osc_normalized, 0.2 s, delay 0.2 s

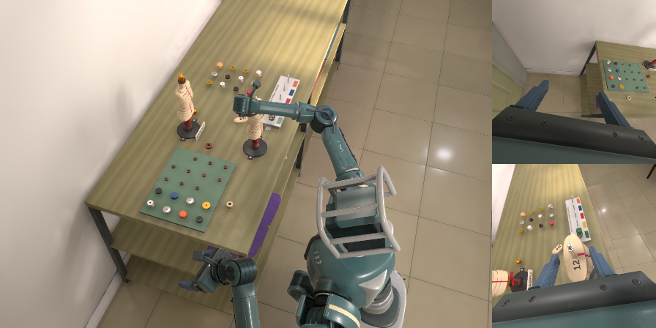R 519 -531 269, 0 -73 -68, -100 0 0, 56. L 433 257 397, 72 -13 -68, -17 -98 0, 91. Base. Camera 103 756 1585, 21 -59 -78, -94 -33 0

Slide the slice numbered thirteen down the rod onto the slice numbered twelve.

[0.005, 0.105, 0.086, -0.003, -0.002, 0.123, -0.47, 0.000, 0.000, 0.000, 0.000, 0.000, 0.000, -0.66, 0.000, 0.000, 0.000]
